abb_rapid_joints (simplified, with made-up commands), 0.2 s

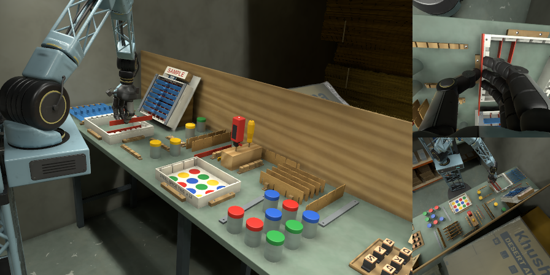R joints -37 41 19 103 -13 37 -40, 464 539 124, -5 7 -100, -21 98 7, 0, tips 0 -12 176, 30 9 178, 0 9 178, -30 9 178. Torso joints 594. Base. Camera 17 -1020 672, 47 80 -37, 87 -48 6
MoveAbsJ [-37.1,41.4,19.1,102.8,-13.5,36.9,-39.9], v10, fine, tool0;
g_MoveTo 0.0;
Set_thumb [0.0,-11.7,175.7];
Set_index [30.3,9.4,177.8];
Set_middle [0.0,9.4,177.7];
Set_ring [-30.3,9.4,178.1];
Set_torso [594.1];
Set_base [0.0,0.0,0.0];

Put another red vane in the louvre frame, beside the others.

MoveAbsJ [-40.8,44.5,19.2,96.2,-13.2,40.1,-37.4], v300, fine, tool0;
Set_thumb [0.0,1.5,169.7];
Set_index [30.3,2.2,175.0];
Set_middle [0.0,2.3,174.9];
Set_ring [-30.3,2.1,175.3];
